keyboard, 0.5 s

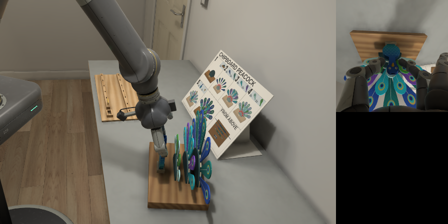R 47 560 710, 30 95 9, -6 -8 100, 35, tips 0 -30 176, 30 122 159, 0 28 178, -30 120 161. Base. Camera 694, 6 53 85, 99 -11 0

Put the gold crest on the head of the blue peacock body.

> a15 r57 w1 e1 j1 index 0 2 -3 ring 0 1 -1
